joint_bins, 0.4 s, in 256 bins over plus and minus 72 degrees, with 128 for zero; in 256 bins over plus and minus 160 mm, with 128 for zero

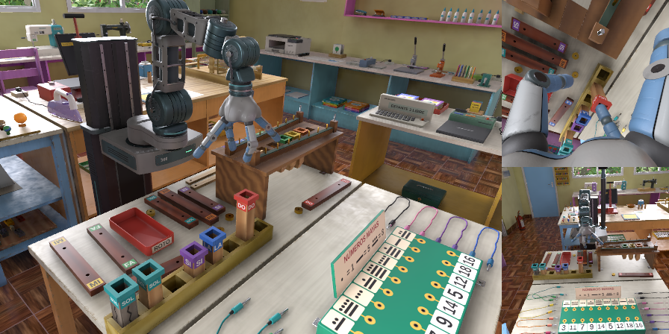R joints 6 -5 -3 113 -4 70 21, 528 -13 262, 0 2 -100, 95 -31 0, 60, tips 0 -40 157, 124 0 138, 0 40 157, -124 0 138. Torso joints 569. Base. Camera 1121 -672 642, -58 69 -44, 75 66 5

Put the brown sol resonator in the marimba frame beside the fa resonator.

143 132 144 118 131 122 106 96 128 128 128 128 128 128 128 128 128 128 128 128 128 128 128 128
